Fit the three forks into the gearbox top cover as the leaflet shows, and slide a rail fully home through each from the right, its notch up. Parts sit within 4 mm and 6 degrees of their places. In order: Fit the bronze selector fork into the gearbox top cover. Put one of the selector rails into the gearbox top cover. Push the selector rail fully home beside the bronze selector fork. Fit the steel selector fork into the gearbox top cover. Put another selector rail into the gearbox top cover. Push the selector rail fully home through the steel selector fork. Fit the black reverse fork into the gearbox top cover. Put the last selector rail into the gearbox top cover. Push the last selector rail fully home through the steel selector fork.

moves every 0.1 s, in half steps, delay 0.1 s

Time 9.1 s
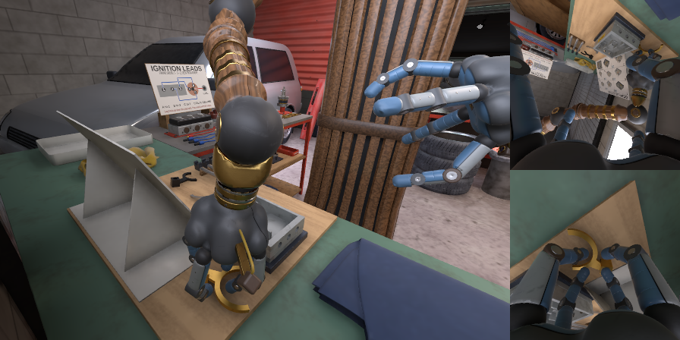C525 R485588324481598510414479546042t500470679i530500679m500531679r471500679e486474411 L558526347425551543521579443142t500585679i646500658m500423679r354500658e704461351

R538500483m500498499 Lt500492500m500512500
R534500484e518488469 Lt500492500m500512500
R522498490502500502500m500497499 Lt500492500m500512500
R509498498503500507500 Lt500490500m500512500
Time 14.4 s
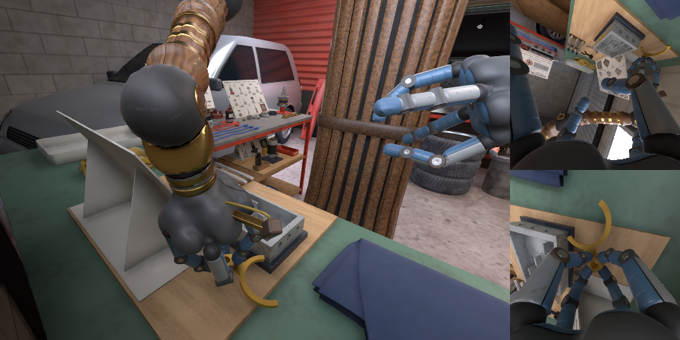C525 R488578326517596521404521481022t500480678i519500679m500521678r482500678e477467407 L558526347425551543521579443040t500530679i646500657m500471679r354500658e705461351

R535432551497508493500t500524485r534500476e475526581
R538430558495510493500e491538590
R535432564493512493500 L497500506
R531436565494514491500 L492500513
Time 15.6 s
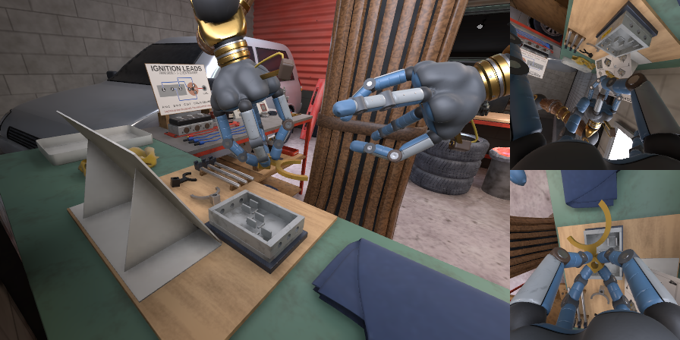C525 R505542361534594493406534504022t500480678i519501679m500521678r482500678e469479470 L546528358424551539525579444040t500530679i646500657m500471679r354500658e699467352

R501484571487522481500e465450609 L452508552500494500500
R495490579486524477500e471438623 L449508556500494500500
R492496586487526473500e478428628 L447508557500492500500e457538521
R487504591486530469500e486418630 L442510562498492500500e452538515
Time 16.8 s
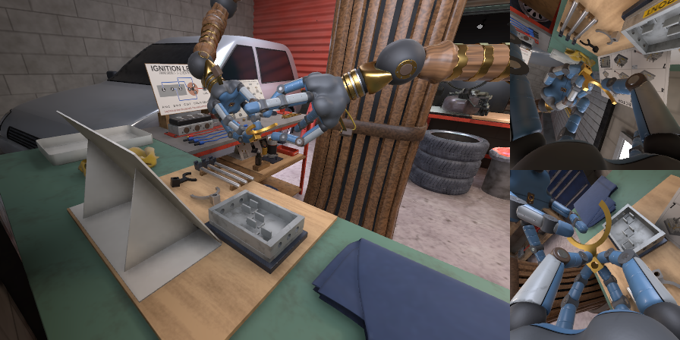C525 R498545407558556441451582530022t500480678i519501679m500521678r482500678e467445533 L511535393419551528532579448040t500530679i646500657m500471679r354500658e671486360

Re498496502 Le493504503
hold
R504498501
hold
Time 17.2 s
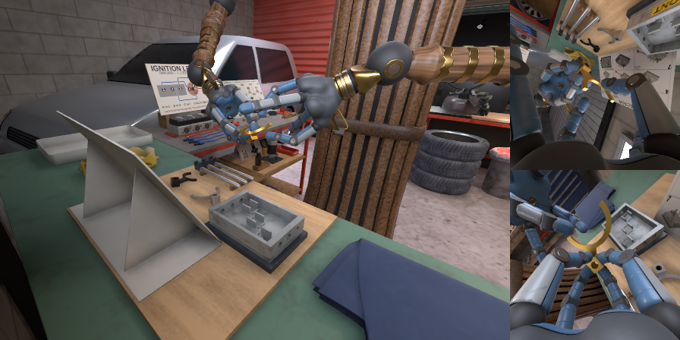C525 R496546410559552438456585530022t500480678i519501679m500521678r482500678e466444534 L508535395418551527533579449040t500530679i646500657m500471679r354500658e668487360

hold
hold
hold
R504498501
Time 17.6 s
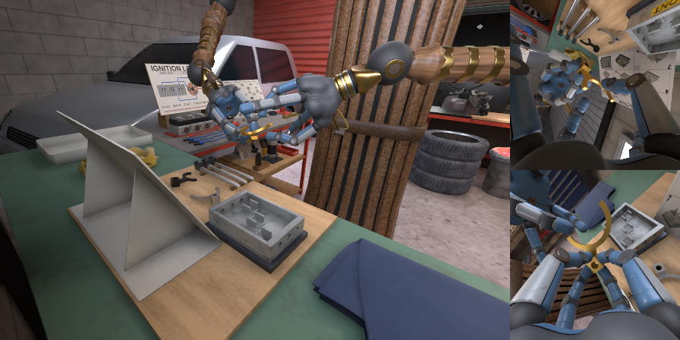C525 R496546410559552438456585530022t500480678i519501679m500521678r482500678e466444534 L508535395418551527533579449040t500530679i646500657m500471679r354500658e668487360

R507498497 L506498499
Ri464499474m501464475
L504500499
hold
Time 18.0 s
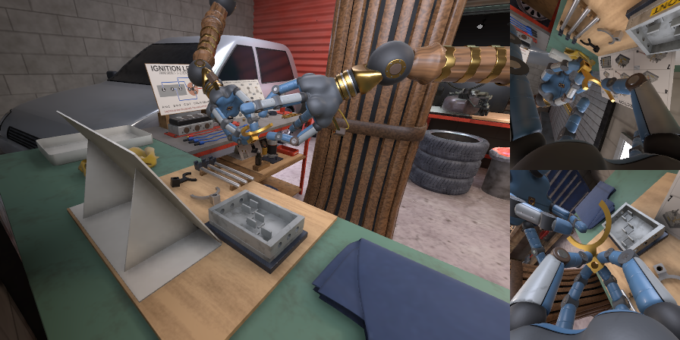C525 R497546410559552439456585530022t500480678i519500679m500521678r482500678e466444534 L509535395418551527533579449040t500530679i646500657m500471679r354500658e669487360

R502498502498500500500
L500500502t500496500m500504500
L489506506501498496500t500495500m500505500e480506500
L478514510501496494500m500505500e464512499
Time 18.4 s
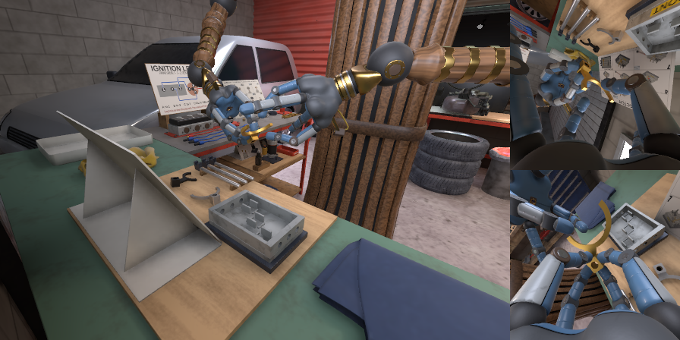C525 R497546410559552438456585530022t500480678i519500679m500521678r482500678e467445534 L508536395418551527533579449037t500528679i646500657m500472679r354500658e668487360

L465520514501494492500t500495500m500506500e453516503
Rr532501478 L463524513501494492500t500495500m500506500e451516509
L469520513m500506500
L480516508t500495500m500506499
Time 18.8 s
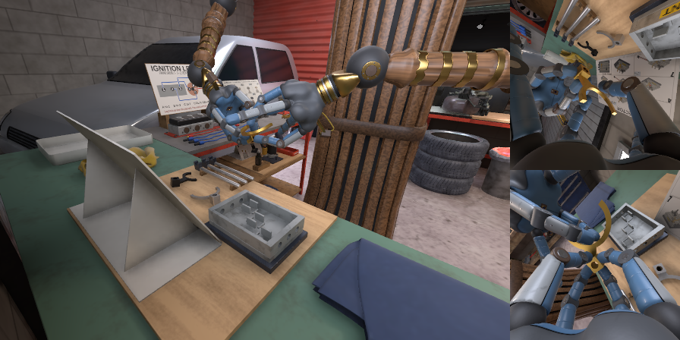C525 R496546410559552438456585530022t500480678i519500679m500521678r482500678e467445534 L500541398420555525539578451024t500522679i646500657m500479679r354500658e659490361

L491508504t500495500m500506499
Lt500495500m500506500
Lt500495500m500505500
L502498500t500495500m500505500
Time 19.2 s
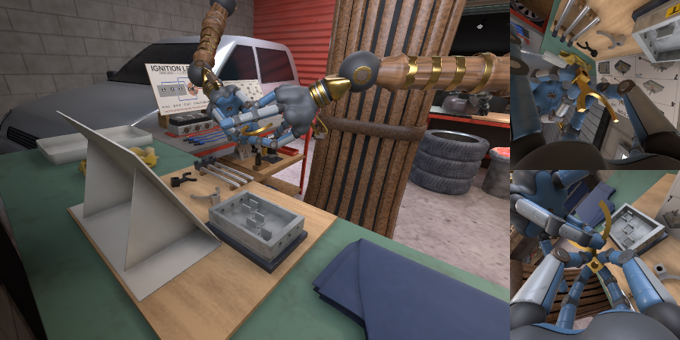C525 R497546410559552438456585530022t500480678i519500679m500521678r482501678e467444534 L498542398420555524539578451011t500516679i646500657m500485679r354500658e656492362

Lt500495500m500506500
Lt500495500m500506500
Lt500498499m500504498
Lt500489493i496500503m500518488r503500503
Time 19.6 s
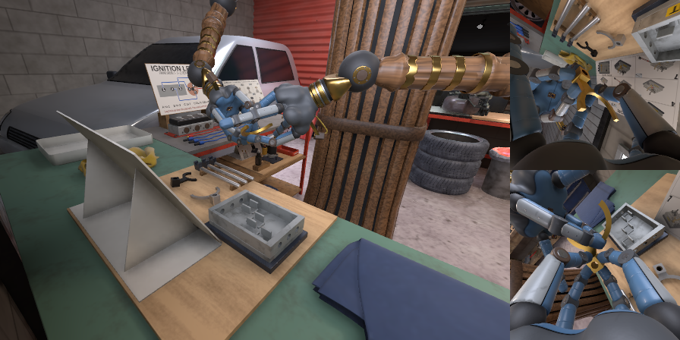C525 R496546410559552438456585530022t500480678i519501679m500521678r482500678e467445534 L498542398420555524539578451004t500512680i646500657m500488681r354500658e656492363

Lt500480485i493500506m500530476r507500506
Lt500476482i492500506m500536470r507500506
Li492500506m500535472r508500506
Lt500477484i492500506r508500506
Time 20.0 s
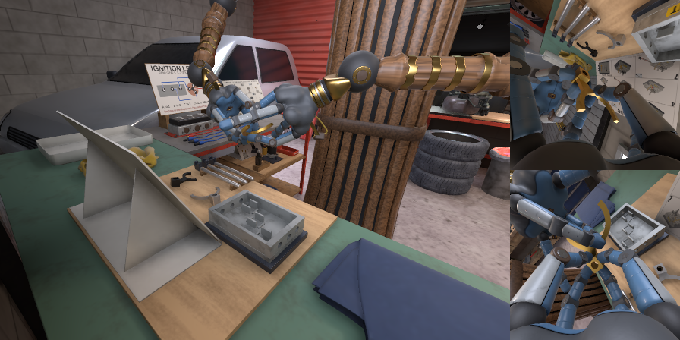C525 R497546410559552438456585529022t500480678i519500679m501521678r482501678e467445534 L498542398420555524539578451000t500510678i639500663m500490678r360500663e656492363

R502498500t500516491i475500484m500475485r522500487 Li492500505r508500506
Rt500504498i494500497m500494497r505500497 Li492500505r508500505
Rt500499500i501500500m500501500r499500500 Li492500505r508500505
Rt500499500i501500500m500501500r499500500 Li492500505r507500504
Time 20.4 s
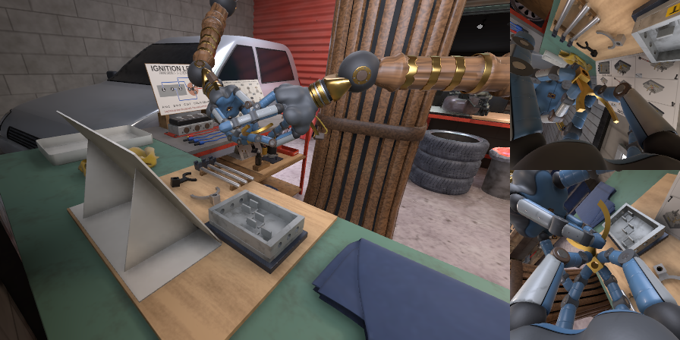C525 R497546410559552438456585529024t500479678i520500679m500522678r481501678e467445534 L498542398420555524539578451000t500510678i629500670m500490678r370500670e656492363

Rt500498500i501500500m500501500r499500500 Li492500505r508500504
Rt500498499i502500499m500501499r498500499 Li491500504
Rt500494499i508500499m500505499r492500499 Li493500503r506500503
Rt500495501m500507500r491499500 Li495500502r506500503
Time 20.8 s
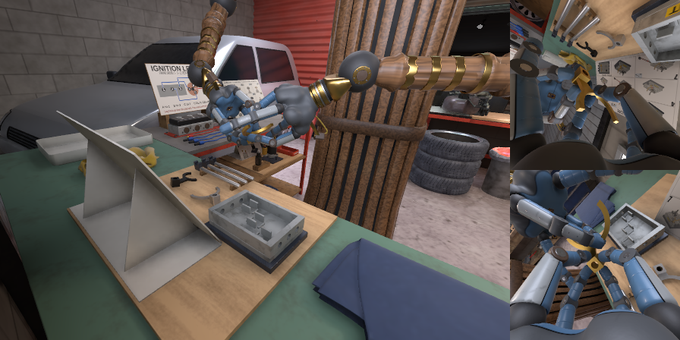C525 R497546410559552438456585529029t500477678i522500679m500525678r479501678e467445534 L498542398420556524539578451000t500510678i619500675m500490678r379500675e656492363

Rt500496501i505500501r493499501
Ri502500501m500502501r497499501
R501496504m500499500
R494490511e491484504
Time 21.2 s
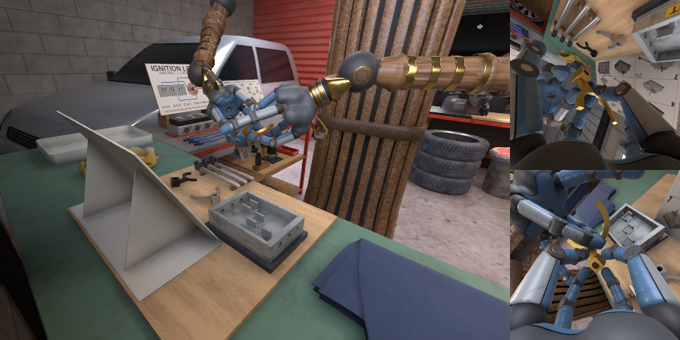C525 R497546410559552438457585529039t500472679i529500679m500531679r471500679e467445534 L498542398420556524539578451000t500510678i616500676m501490678r384500677e656492363

R482484521e484472507 L504498501498500500500
R464478530e485464514 L502500498498500498500
R447478531e488468512 L501502492495498493500e489502496
R431490520500502500500e490486500 L498510479487496483500e474508509
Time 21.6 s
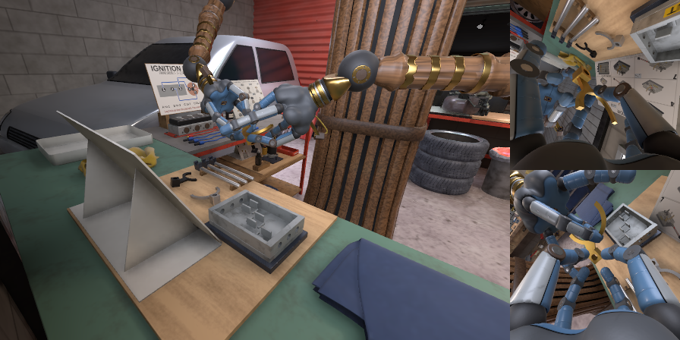C525 R490542415559552438456585530038t500472679i529500679m500529678r471500679e464439536 L498543398421557523541577450000t500510678i616500676m501490678r384500677e655492363

R424506504500504500500e490504488 L493518464477496471500e457518533
R422516493 L488524453471494462500e435524555
R425522488500502500500 L488526447465492457500e418528578
R437522486500504500500 L491526451469492460500e416526592
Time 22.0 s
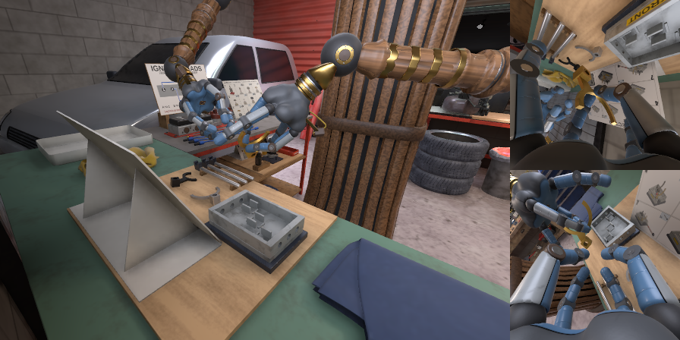C525 R473544416558552437457585530038t500472679i529500679m500529678r471500679e462438534 L496548389436576509558555440000t500510678i616500677m501490678r384500677e647495368

R454520487 L493522460476494465500
R459518488 L496518465478494467500
R460518484500504502500 L496518467478494467500
R453524481 L496526469479496470500
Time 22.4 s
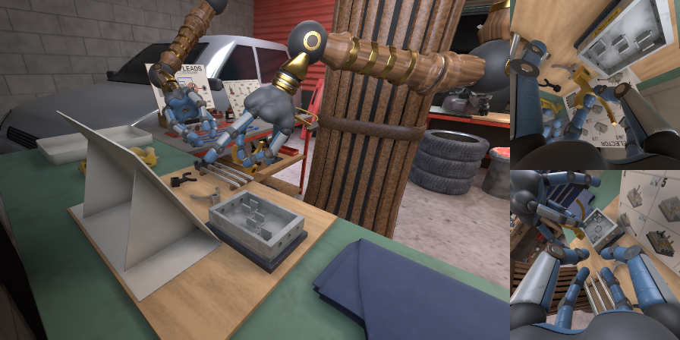C525 R461549412557551436458585531038t500472679i529500679m500529678r471500679e459443527 L494554379458590491571527435000t500510678i616500677m501490678r384500677e630499388

R446532476502504502500 L497536471479496470500m498535472
R441538469502504502500 L497540475482496474500
R440542464500504502500e482536432 L497540485489498484500
R449538466500504502500e484532434 L501538492493498493500
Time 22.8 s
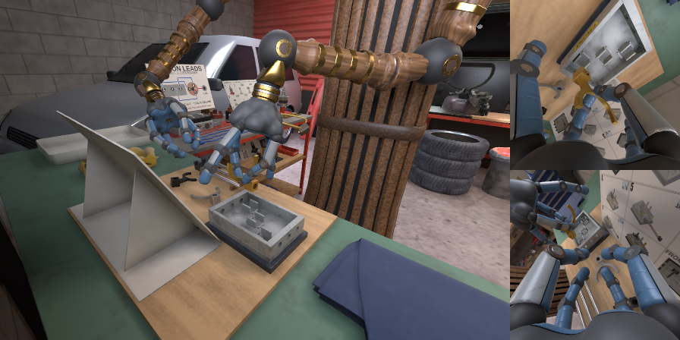C525 R448557406555552434459585532038t500472679i529500679m500529678r471500679e457450517 L493563373477595480575504434000t500510678i616500677m500490678r384500677e613497410

R466528473502504502500e491522450 L505528497
R485516485502504502500e496514469 L506514501
R495504495
L504498503
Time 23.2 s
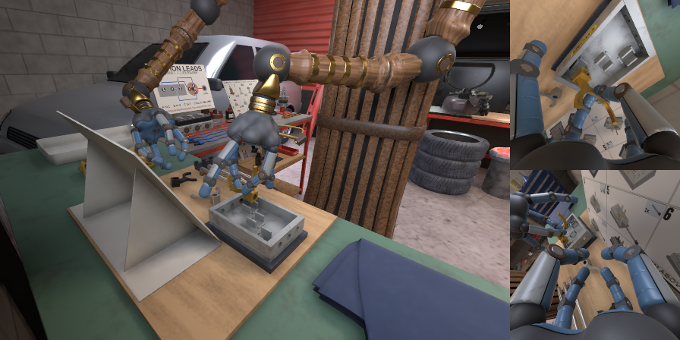C525 R440563401554552433459585533038t500472679i529500679m500529678r471500679e454455506 L493569372479595477576501435000t500510678i616500677m500490678r384500677e610496412

hold
hold
Re506510499
Re522526502
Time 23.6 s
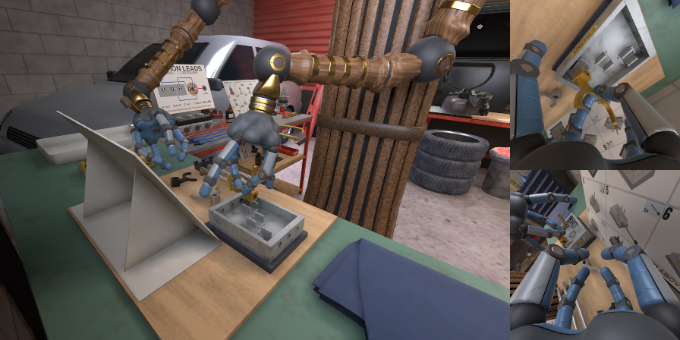C525 R440563401553552433459585533038t500472679i529500679m500529678r471500679e454455506 L493569372479595477576501435000t500510678i616500677m500490678r384500677e610496412

Re534536502
Re539538499
Re538540495
Re538540493
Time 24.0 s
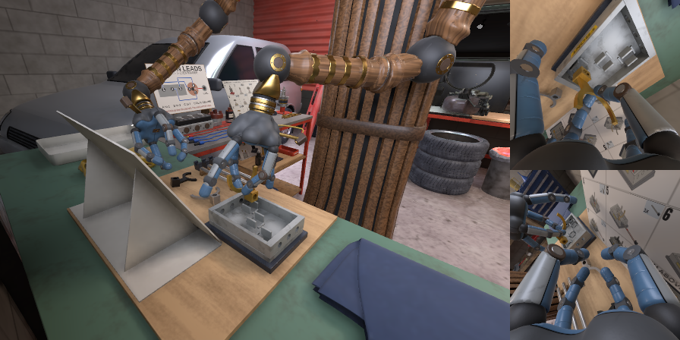C525 R440563401553552433459585533038t500472679i529500679m500529678r471500679e461461507 L493569372479595477576501435000t500510678i616500677m500490678r384500677e610496412

Re539540489 L502498500
Re539540485
Re538538483
Re537538478
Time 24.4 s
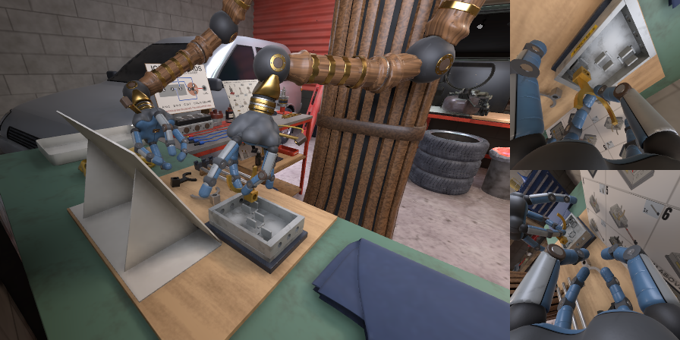C525 R440563401553552433459585533038t500472679i529500679m500529678r471500679e470470506 L493569372479595477576501435000t500510678i616500677m500490678r384500677e610496412

Re537536474
Re536536472
Re534534470
Re533532465
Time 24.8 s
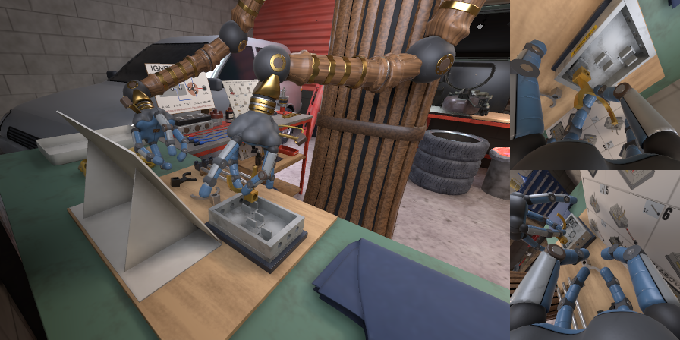C525 R440563401553552433459585533038t500472679i529500679m500529678r471500679e480478502 L493569372479595477576501435000t500510678i616500677m500490678r384500677e610496412

Re529528463
Re527526462
Re525524462
Re524522460
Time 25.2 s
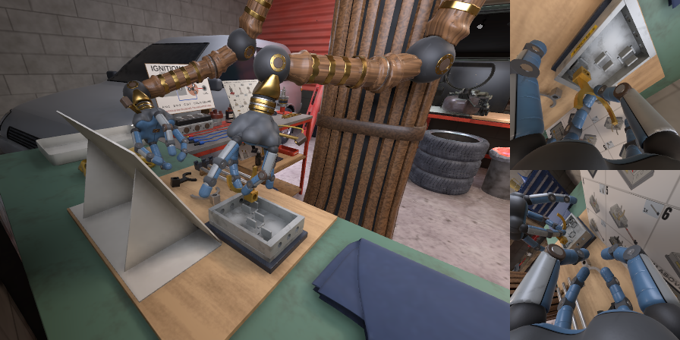C525 R440563401553552433459585533038t500472679i529500679m500529678r471500679e488485494 L493569372479595477576501435000t500510678i616500677m500490678r384500677e610496412

Re520520459
Re518518461
Re515514462
Re511512463
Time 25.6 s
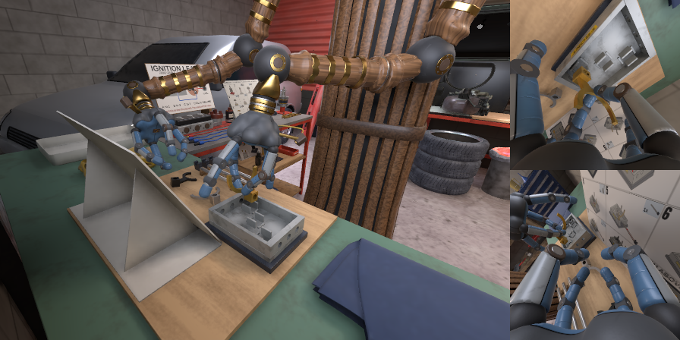C525 R440563401553552433459585533038t500472679i529500679m500529678r471500679e494490486 L493569372479595477576501435000t500510678i616500677m500490678r384500677e610496412

Re509510465
Re508508469
Re506506471
R502498500e503506472
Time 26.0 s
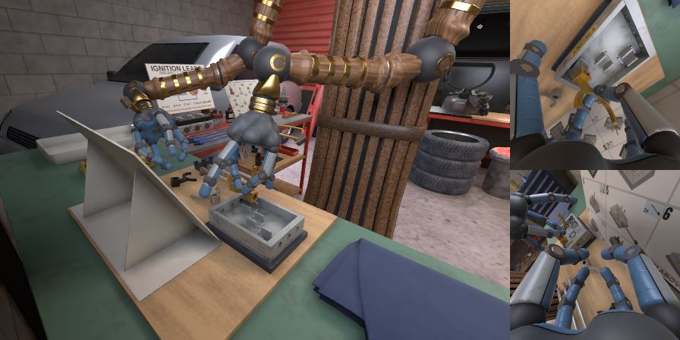C525 R440563401553552433459585533038t500472679i529500679m500529678r471500679e498493478 L493569372479595477576501435000t500510678i616500677m500490678r384500677e610496412

Re503504472
Re503504474
hold
hold
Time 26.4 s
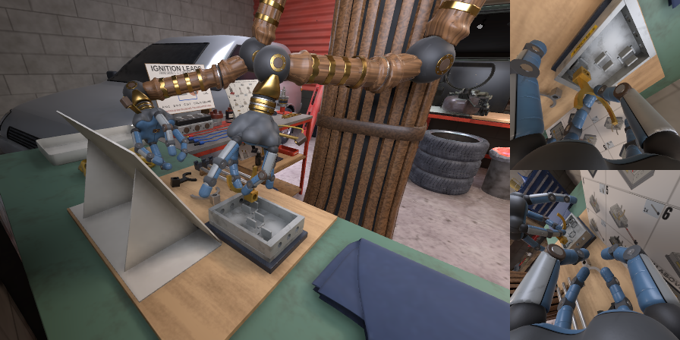C525 R440563401553552433459585533038t500472679i529500679m500529678r471500679e500494472 L493569372479595477576501435000t500510678i616500677m500490678r384500677e610496412

hold
R508492520501502506500
R517488542502506513500
R529484564504508521500
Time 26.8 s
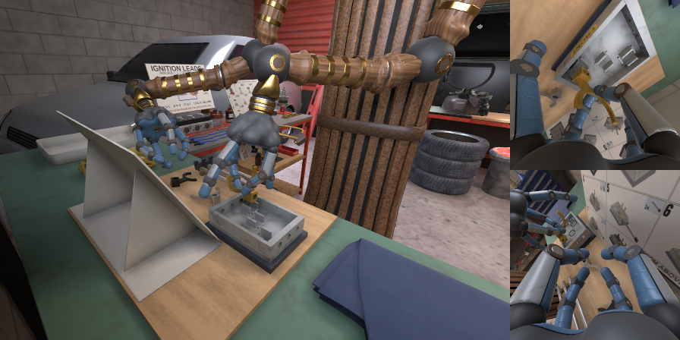C525 R441562404551554433457583534038t500472679i529500679m500529678r471500679e502495471 L493569372479595477576501435000t500510678i616500677m500490678r384500677e610496412

R536482582505510527500
R540486591507512530500
R540496599508512532500
R541506605510512534500e586498451
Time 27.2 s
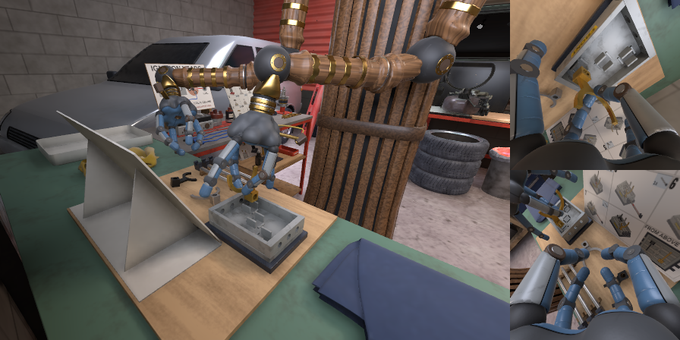C525 R447560423531566431443571542038t500472679i529500679m500529678r471500679e526499462 L494569372479595477576501435000t500510678i616500677m500490678r384500677e610496412

R543518610512512535500e579494456
R544530612514510535500e572492463
R543540610514510533500e570492485
R542546601514510533500e568490505
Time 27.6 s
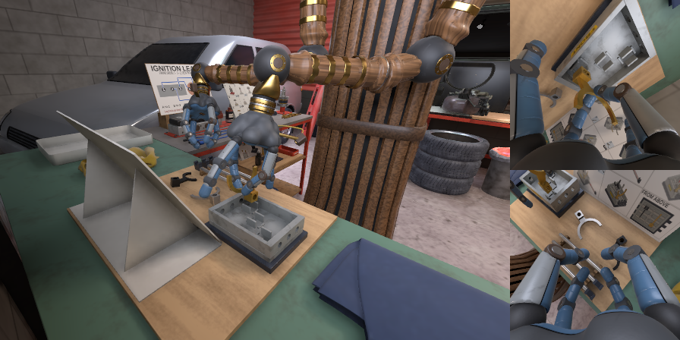C525 R455565447505576435431550553038t500472679i529500679m500529678r471500679e545498451 L493569372479595477576501435000t500510678i616500677m500490678r384500677e609496412

R539552597513510531500e559490501
R535550586511510527500
R525540562510508520500
R515526537508504512500
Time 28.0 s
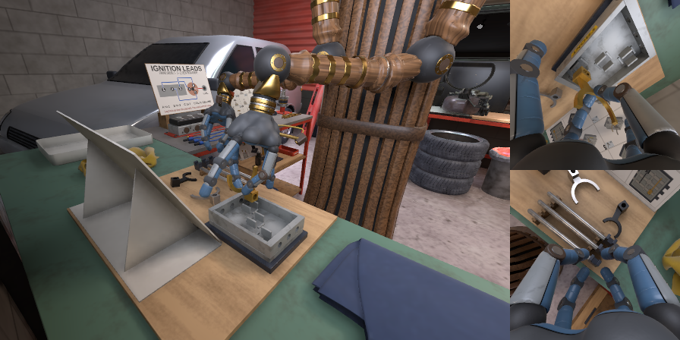C525 R462576467484579441427530561038t500472679i529500679m500529678r471500679e556496451 L493569372479595477576501435000t500510678i616500677m500490678r384500677e609496413

R507512518505502505500
hold
hold
hold
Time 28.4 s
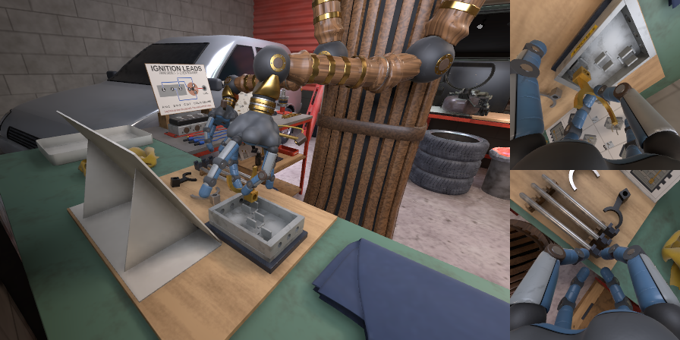C525 R463579470480580444427526563038t500472679i529500679m500529678r471500679e558496450 L493569372479595477576501435000t500510678i616500677m500490678r384500677e609496413

hold
R501504494 L502504500500498500500
R500512488 L502512500502496500500
R499520484 L502516500502496502500
R497522481 L502516500
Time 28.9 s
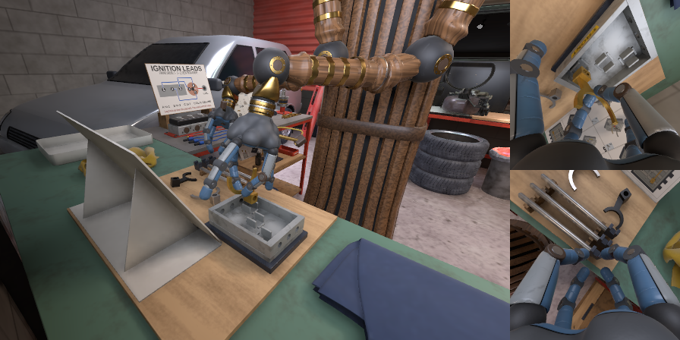C525 R463580469480580444427526563038t500472679i529500679m500529678r471500679e558496450 L493570372479595478577502436000t500510678i616500677m500490678r384500677e609496413

R497522483 L502520500502498498500
R498518487 L502520500505500497500
R498514489 L500516502
R500508492 L502512500502500498500
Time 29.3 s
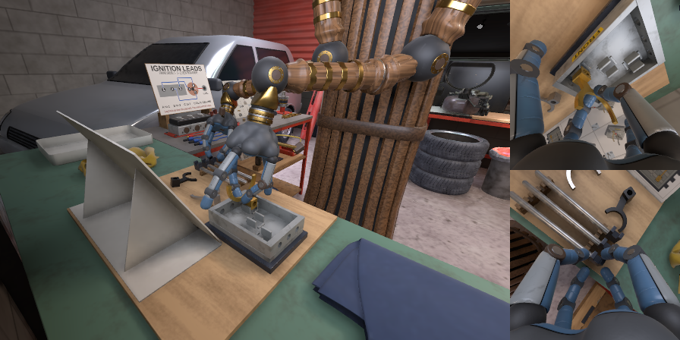C525 R462585465480580444427526563038t500472679i529500679m500529678r471500679e558496450 L493575372480596479577502437000t500510678i616500677m500490678r384500677e607495414

hold
R502500498
hold
L502498500
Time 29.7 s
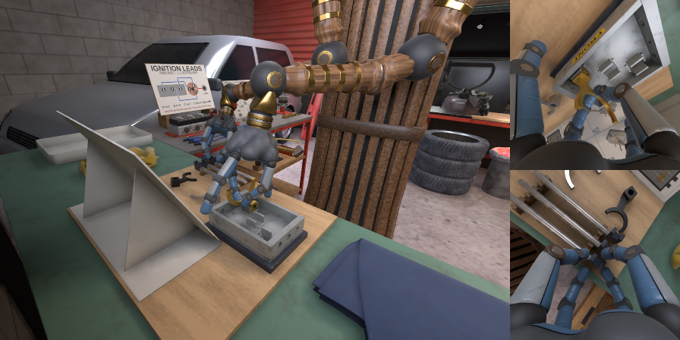C525 R461587464480580444427526563038t500472679i529500679m500529678r471500679e558496450 L493577372481596480577502437000t500510678i616500677m500490678r384500677e606495415

hold
hold
hold
hold
hold
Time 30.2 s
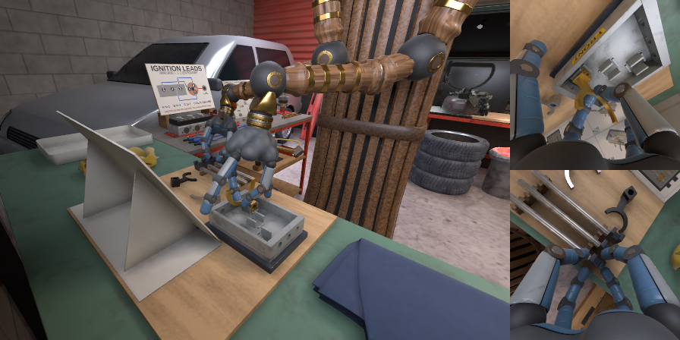C525 R461587464480580444427526563038t500472679i529500679m500529678r471500679e558496450 L493577372481596480577502437000t500510678i616500677m500490678r384500677e605495415

L504496501
hold
hold
hold
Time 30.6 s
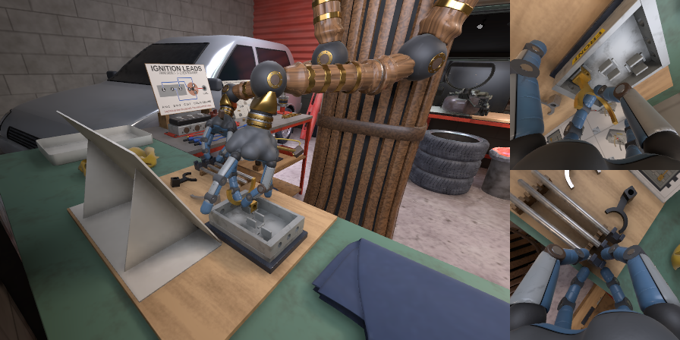C525 R461587464480580444427526563038t500472679i529500679m500529678r471500679e558496450 L493577372481596480577502437000t500510678i616500677m500490678r384500677e606495415

Rt500505500i494500499m500496500r504500500 Lt500488493m499520487
Lt500501500m500501500
Rt500505500i495500500m500496500r505500500 Lm500499500
Rt500505500i495500500m500496500r505500500 Lt500501499m500499499
Rt500501500i496500500m500496500r505500500 Lt500501499m500498499
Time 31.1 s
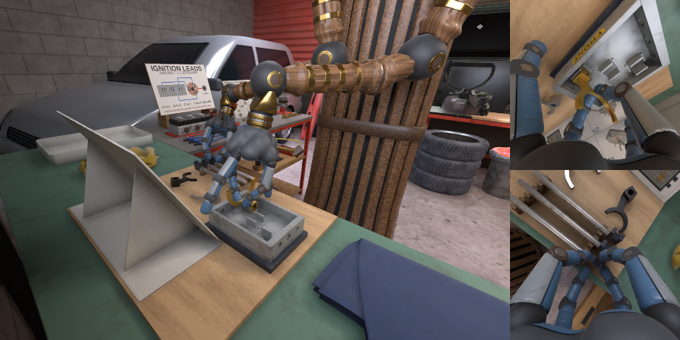C525 R461587464480580444427526563031t500476679i524500679m500526679r475500679e558496450 L493577372481596480577502437004t500512679i616500677m500489679r384500677e606495415

Rt500499500i495500500m499500500r505500500 Lt500502499m500498499
Ri500500499r505500500 Lt500505500i512500494m500494500r488500493
Rr505500500 Lt500505501i517500491r483500491
Rr505500500 L502498500t500503501i517500490m500496501r483500490
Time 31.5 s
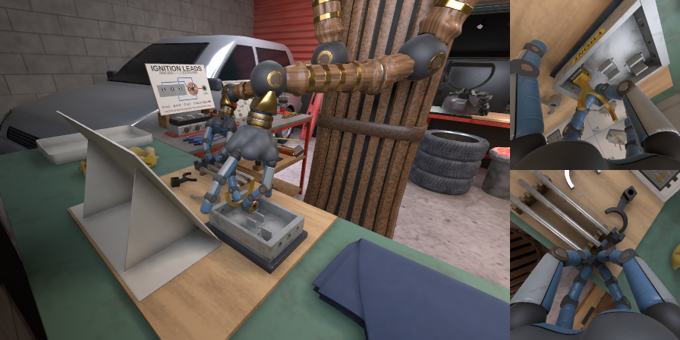C525 R461587464480580444427526563031t500476679i521500679m500526679r480500679e558496450 L493577372481596480577502437009t500515677i618500676m500486678r382500676e606495415

Rr506500500 Li516500489r484500489
Rt500501499r501500499 Li513500490r487500490
Rt500508496i490500495m500489495r510500493 Li510500492r489500492
Rt500514493i481500490m500480490r519500488 Li506500495r494500495
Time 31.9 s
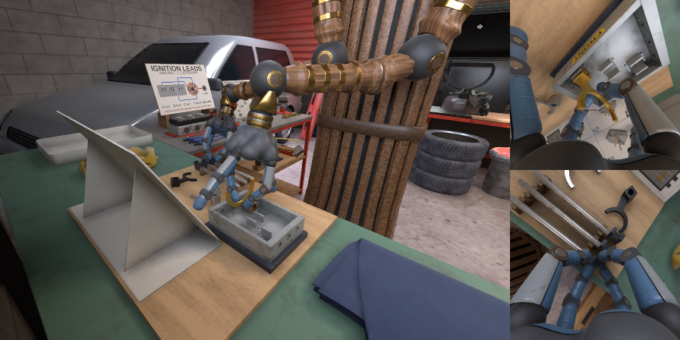C525 R461587464480580444427526563031t500476679i523500679m500526679r484500680e558496450 L493577372481596480577502437016t500518678i639500663m500482679r361500663e606495415

Rt500517491i477500487m500475486r522500486
Rt500518490i479502487m500472483r522500485 L504490503r499500499
R502494500t500520488i478502486m499470481r525500483 L507478505i501500499r496500497
R502486500t500522486i476502484m499467478r527500480 L515462509501500504500
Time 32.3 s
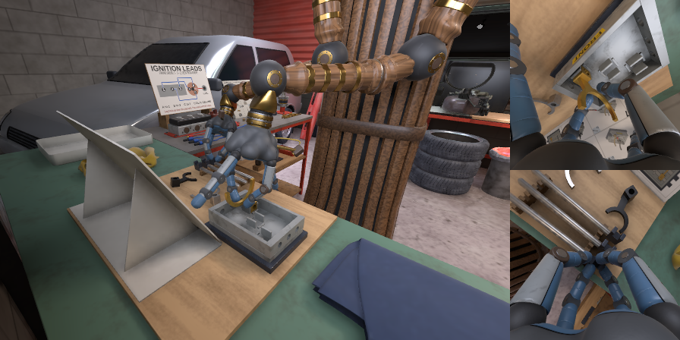C525 R461587464480580444427526563026t500479678i516499676m501524678r488500676e558496450 L493576372481596480577502437017t500518679i645500658m500482679r357500660e606495415

R502474500t500521487 L526444515502498513500r498500498
R500470498i477503485m497467479r526499482 L531446518501498518500
R501472494t500522486 L530464516503498519500
R500478492 L522478512505498519500
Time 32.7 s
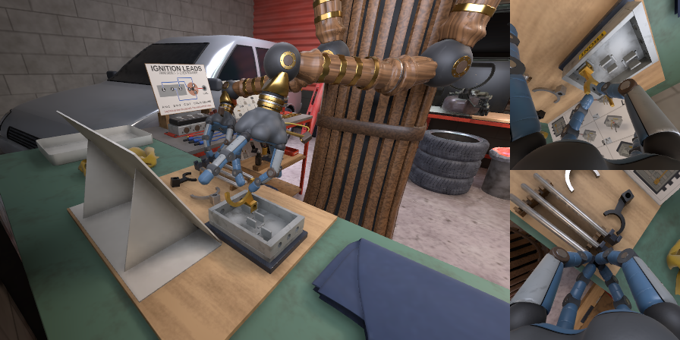C525 R461583464480581444427525563025t500479678i516498675m501524678r489500676e560495450 L497566375473594480578509437016t500518679i646500657m500482679r354500657e619498404

R496482491 L520484512504500521500e559496391
R495482493498500498500 L522486514505500519500e557490401
R497480493i478504485m496467478r525499483 L526486515505498519500e553486412
R496480487 L528484515504500523500
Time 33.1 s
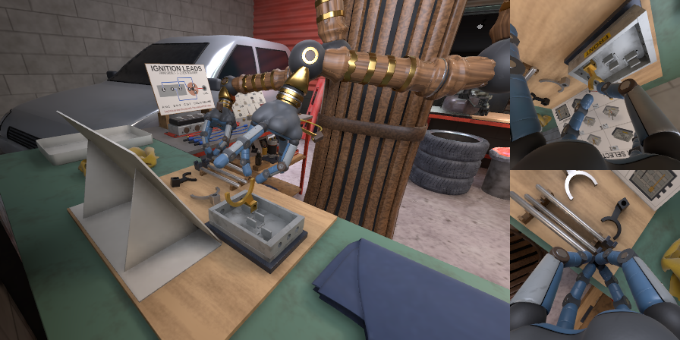C525 R460579462480581445427525563025t500479678i516498675m501524678r489500676e560495449 L501561378460589481576521439016t500518679i646500657m500482679r354500657e633498380

R489482470499498496500e497500493 L535484519506500532500
R481482452501498494500i478505486r524499483 L543482522509498538500
R478484445 L545482523511498541500
R473488438501498496500 L538484523508500534500e563468445
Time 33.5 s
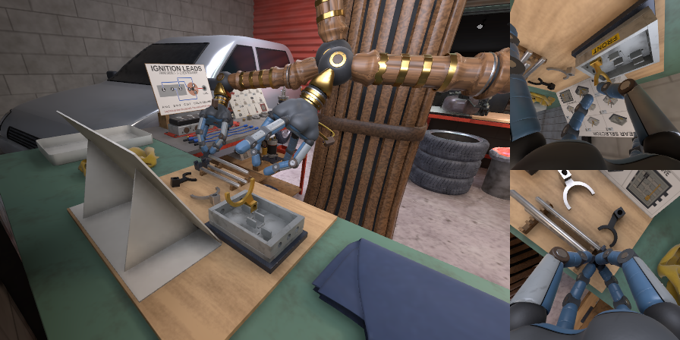C525 R457576455482582445427526563025t500479678i515499675m501524678r489500676e560495448 L507557382440578483570540441016t500518678i646500657m500482679r354500657e647493362

R469496429503498494500m496466477 L533490520505502525500e529466432
R463502424503498493500t500523485i479505486 L523492517506502522500e494460411
R461510424501498494500 L511494508504502513500e484470432
R465518426501496494500i480505487 Le491488474
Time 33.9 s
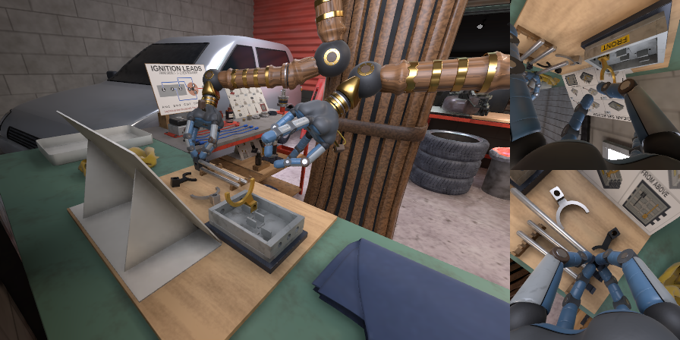C525 R450575439486584448427527563025t500479678i515499675m500524678r489500676e558496450 L514554386425564486560557444016t500518678i646500657m500482679r354500657e654485347

R479520449501498496500 L500498500500500502500
R490514476
R497506493498500500500
R502500500
